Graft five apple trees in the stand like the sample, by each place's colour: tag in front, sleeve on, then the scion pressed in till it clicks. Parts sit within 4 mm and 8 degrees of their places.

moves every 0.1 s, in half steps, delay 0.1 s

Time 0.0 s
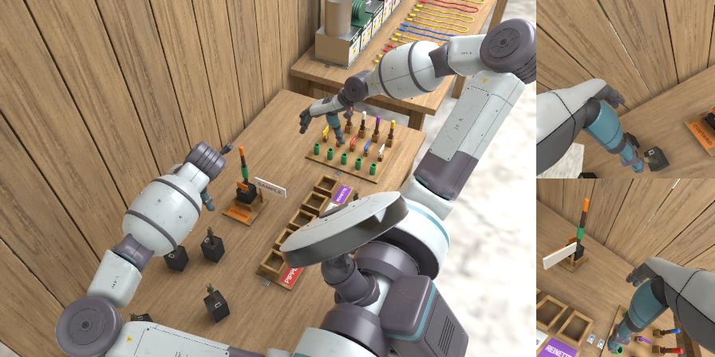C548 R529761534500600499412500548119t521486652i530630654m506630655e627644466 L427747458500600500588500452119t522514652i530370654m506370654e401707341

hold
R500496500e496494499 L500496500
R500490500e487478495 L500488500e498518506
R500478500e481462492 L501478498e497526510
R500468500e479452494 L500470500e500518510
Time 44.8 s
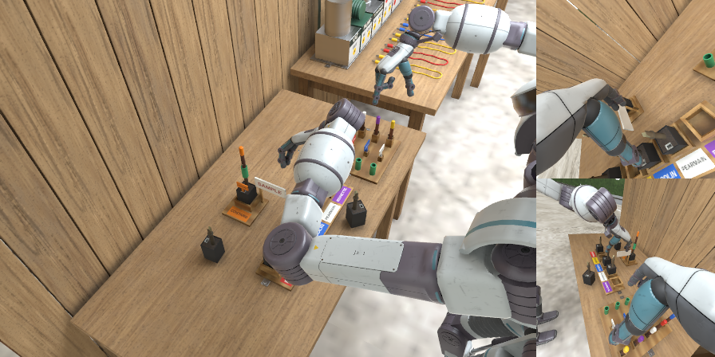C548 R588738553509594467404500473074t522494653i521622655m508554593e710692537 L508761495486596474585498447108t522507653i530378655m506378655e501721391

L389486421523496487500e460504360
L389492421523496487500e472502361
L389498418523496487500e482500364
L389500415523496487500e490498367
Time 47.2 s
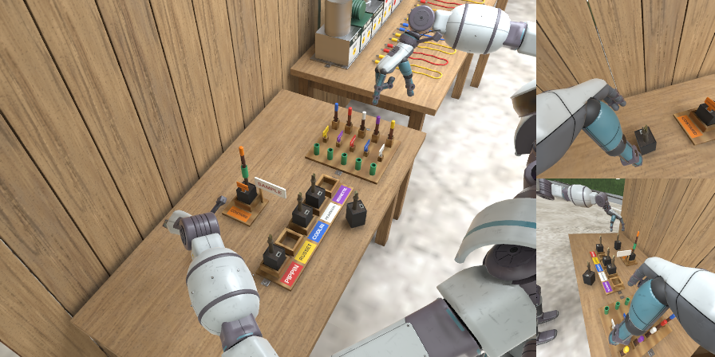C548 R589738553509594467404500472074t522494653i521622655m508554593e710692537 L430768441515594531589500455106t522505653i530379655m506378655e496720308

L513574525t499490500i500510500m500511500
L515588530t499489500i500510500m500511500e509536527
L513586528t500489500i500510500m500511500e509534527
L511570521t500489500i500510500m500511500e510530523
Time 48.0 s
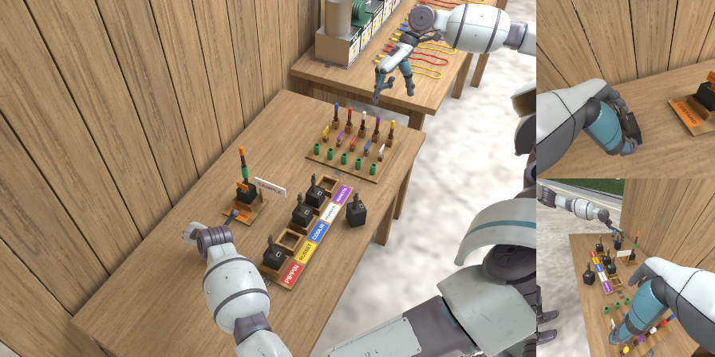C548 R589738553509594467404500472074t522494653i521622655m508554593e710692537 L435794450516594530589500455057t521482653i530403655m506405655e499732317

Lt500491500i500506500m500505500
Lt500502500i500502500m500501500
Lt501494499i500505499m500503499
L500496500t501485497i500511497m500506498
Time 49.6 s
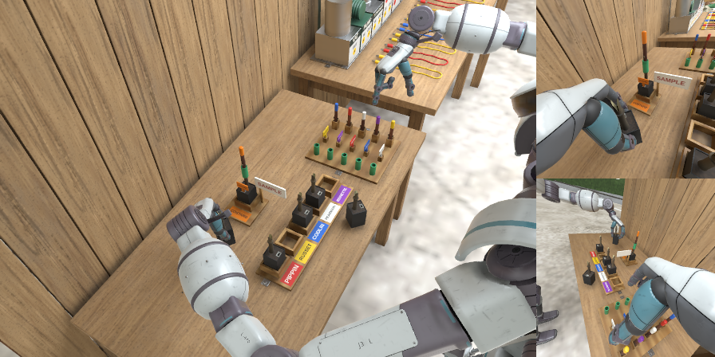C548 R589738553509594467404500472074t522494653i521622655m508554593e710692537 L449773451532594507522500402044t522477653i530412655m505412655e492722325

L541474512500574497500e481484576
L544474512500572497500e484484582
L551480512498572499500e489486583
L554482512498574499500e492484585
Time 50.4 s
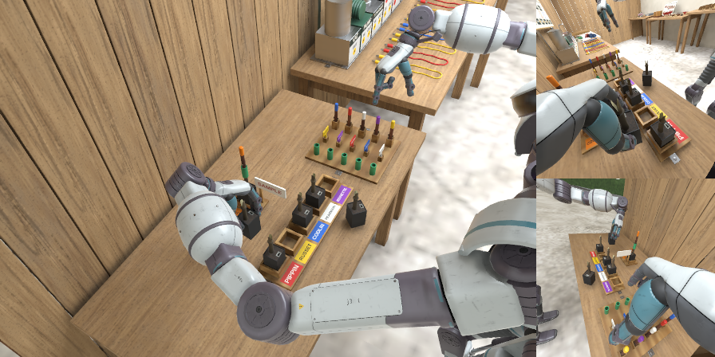C548 R589738553510594467404500472074t522494653i521622655m508554593e710692537 L470767454522594475425500433044t522477653i530412655m505412655e489717356

L560500511497574498500e505486575
L560498511498574499500e498466567
L558498510497574500500e493444558
L557498509497572500500e491430557
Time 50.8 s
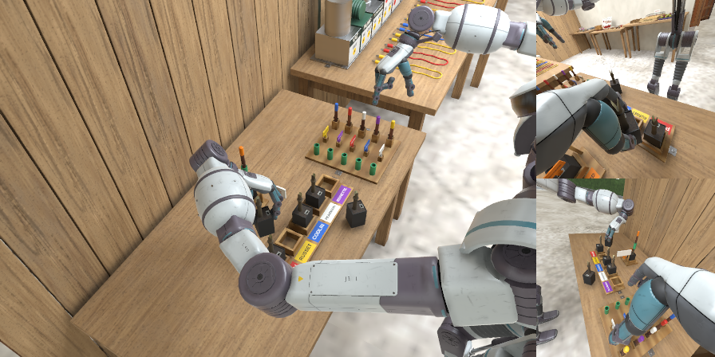C548 R589738553510594467404500472074t522494653i521622655m508554593e710692537 L481768455508594468403500475044t522477653i530412655m505412655e489714367

L556508506498572499500e492430555
L555512505498572499500e497430556
L549520505498568499500e501430557
L540528504500562500500e504432556
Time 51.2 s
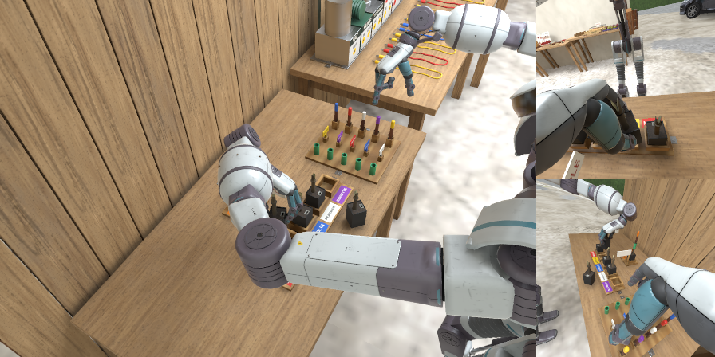C548 R589738553510594467404500472074t522494653i521622655m508554593e710692537 L493770456488594468405499533044t522477653i530412655m505412655e488695381

L527534501500544500500e507450546
L514534501498522499500e507470533
L506528499e505490519
L501518498
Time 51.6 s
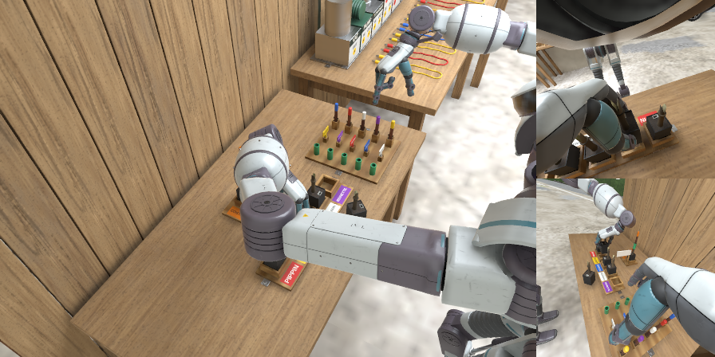C548 R589738553510594467404500472074t522494653i521622655m508554593e710692537 L497778456482594470414500552044t522477653i530412655m505412655e489689388

L500506500502500501500
L502504501
hold
hold
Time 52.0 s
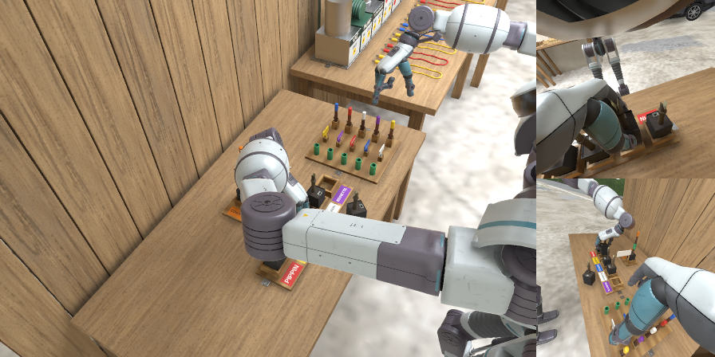C548 R589738553509594467404500472074t522494653i521622655m508554593e710692537 L496779456482594471414499552044t522477653i530412655m505412655e489689388

hold
hold
L504506498498500499500
L508516499
L507530501
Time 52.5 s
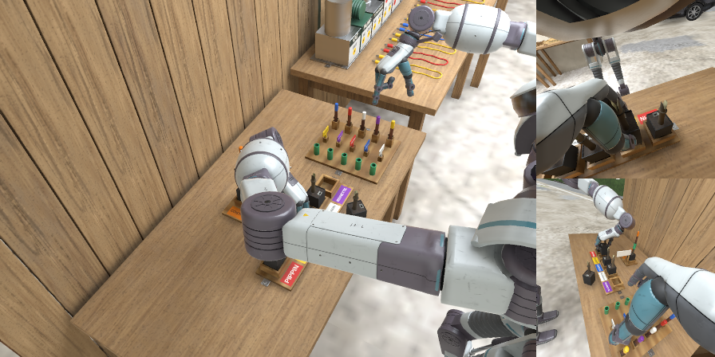C548 R589738553509594467404500472074t522494653i521622655m508554593e710692537 L497779456482594471414500552044t522477653i530412655m505412655e489689389

L502538501
L500544500
L500544500e508520509
L499534502e507512508
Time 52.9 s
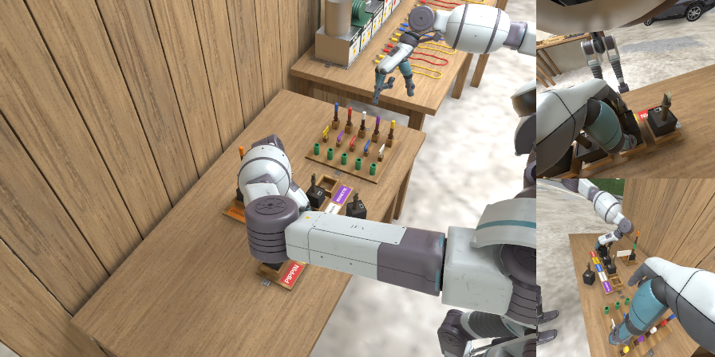C548 R589738553509594467404500472074t522494653i521622655m508554593e710692537 L498787456483594470414501552044t521476653i530412655m505412655e491695390

L499520502e503508505
Lm501510496e502504501
hold
hold
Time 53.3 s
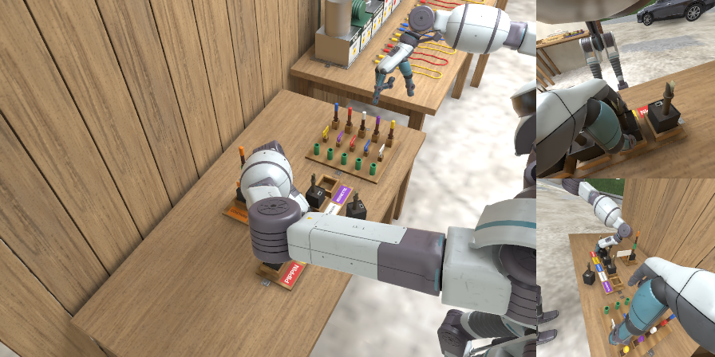C548 R589738553509594467404500472074t522494653i521622655m508554593e710692537 L498792456483594470415501552044t521476653i530412655m506411655e492697391

hold
hold
Rt500499500i501501500m500500505
Rt500497500i504504500m499502524
Rt500494499i507506499m498527550
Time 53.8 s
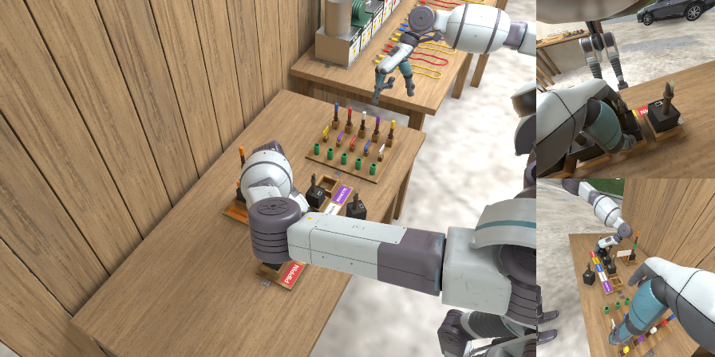C548 R589738553509594467404500472074t522494653i522623655m508554594e710692537 L498792456483594470414501552044t521476653i530412655m506411654e492697391

Rt500494499i507506499m497566554
Rm499565536
Rm500546512
Rm500523500
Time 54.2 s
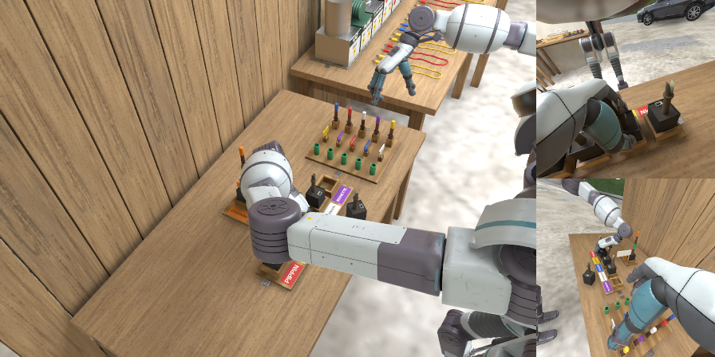C548 R589738553509594467404500472111t522487652i529630654m506607654e710692537 L498792456483594470414501552044t521476653i530412655m506411654e492697391

hold
hold
Rm500502500 L500500500e501512493
Le501526488
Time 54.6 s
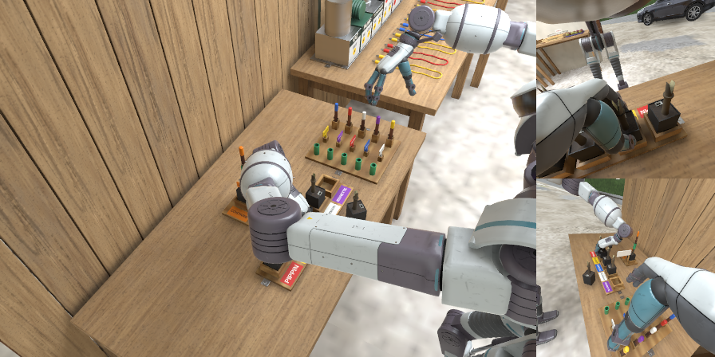C548 R589738553509594467404500472119t522487652i530630653m506630654e710692537 L498792456483594470414501552044t521476653i530412655m506411654e492697391

Le501532486
R498500496t500502501i500497501m500497500 Lt502485498i499510498m500506499
R493504487t500504501i500495501m500495500 Lt500498500i500502500m500501500e502512494
R485508473m500495500 L499496502t500501500i500499500m500499500
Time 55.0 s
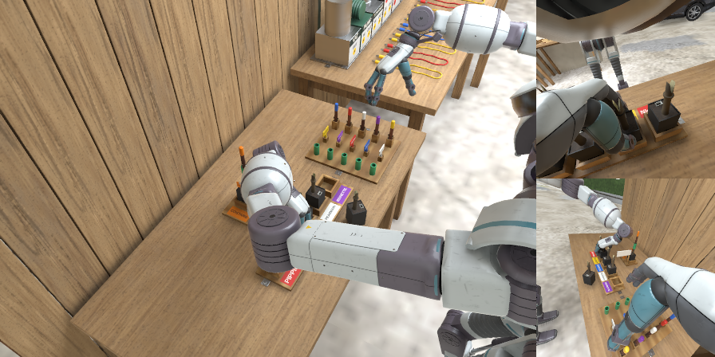C548 R588738553509594467404500472119t522487652i530629654m506630654e710692537 L498792456483594470414501552044t521477653i530412655m506411654e492702389

R471518452t500506501i500495500m500495500
R459524432t500509502i500496501m500497500 Lt500501500i500499500m500499500
R447530415t499500500i501500500m500499500 Li500499500m500499500
R443532404t500501500i501500500m500499500 Lt500504500i500496500m500496500
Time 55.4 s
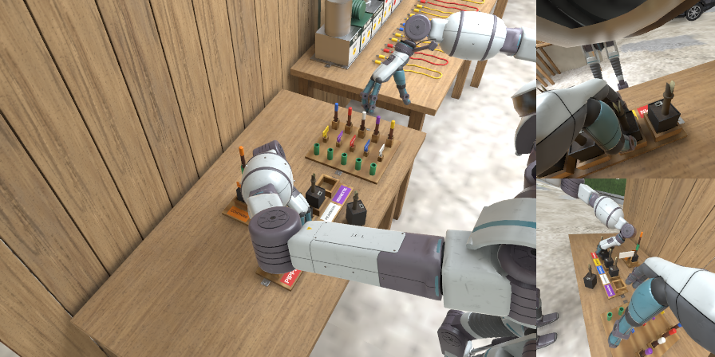C548 R583741543510594467404500472110t522493653i529622655m506624654e708696537 L498792456482594470414500552048t521479653i530410655m506410655e493703389

R441534400t500508502i500492501m500495500 Lt501506499i500490499m500491499
R441532400t500523503i499483502m500491500e459550501 Lt501508499i500488499m500489499
R441534398t500497499i500501499m500500501 L500498500t501506500i499491500m500492500
R441532400t500490497m500503500 L502492501t500502500i499496500
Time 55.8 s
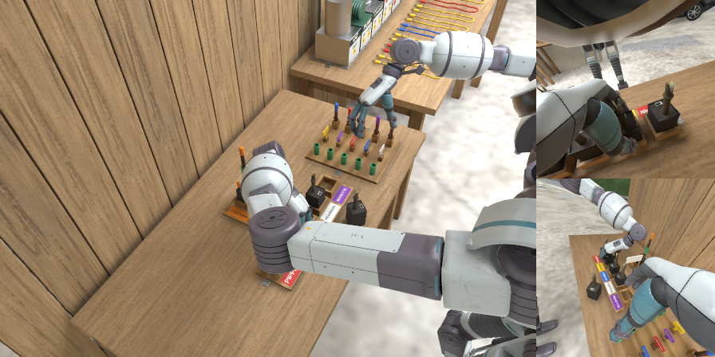C548 R569749519510594467404501472087t521507656i529611656m506617654e698710537 L498792456482594470414500552065t521485653i531399654m506400654e493703389

R441534400t500486497 L503482505
R443536404 L506464512t500499500i500501500e495472506
R448538411t500499500i500501500 L510438520e492444517
R457538425 L515410527e492436517
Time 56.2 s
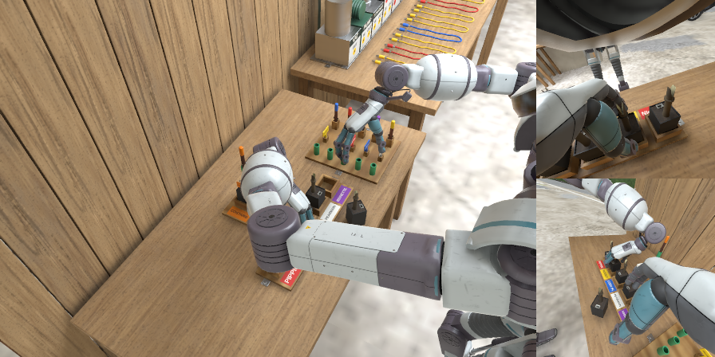C548 R558756501510594467404501472107t521494653i530622654m506622654e688720536 L499788458482594470414500552068t521486653i530397655m506398655e492700389

R471538449 L515392530e494450511
R485534470 L505396519501490496500e492464497
R494522488 L477424494500468490500e483480466
R500514497502498501500 L448452469501448486500e475496435
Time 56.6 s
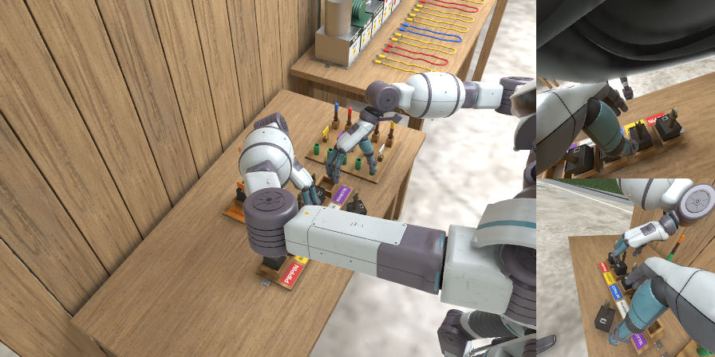C548 R551763489510594467404500472108t521494653i530622654m506622654e681729533 L501767463483594471413500550068t521486653i530398655m506398655e490689391

R500510500 L430476450501434483500e471512411
R497502500500500500500 L425480444502428481500e472514397
L429486442503426480500e475518389
L434488435505426481500e479518374
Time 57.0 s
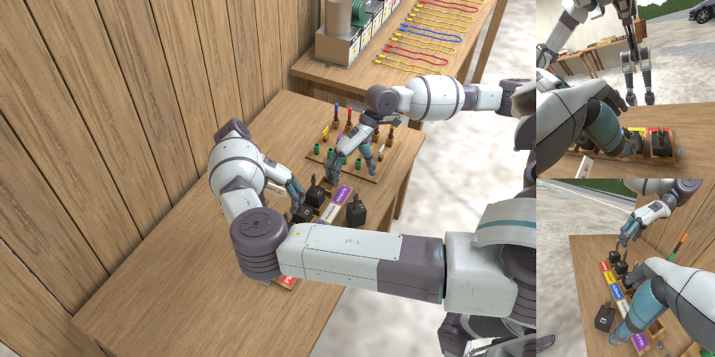C548 R550766489509594467404500472108t521494653i530622654m506622654e681730533 L489759455508595469401511508068t521486653i530398655m506398655e485689374

L436488422506428482500e484516352
R500498500 L443488410510430485500e492514331
L457494403511430486500e509532314
L469494400514430488500e529540304
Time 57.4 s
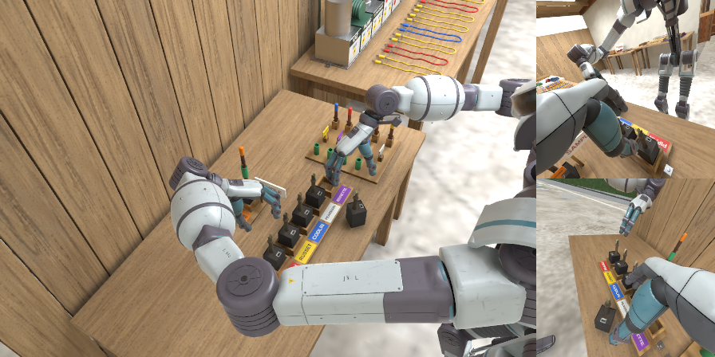C548 R551766489509594467404500472108t521494653i530622654m506622654e681730533 L478756440533593484412524458068t521486653i530398655m506398655e481692344

L483496398516434490500e550544303
L492492400516436492500e566536308
L504494407517436495500e577514311
L515494416517434498500e585482317
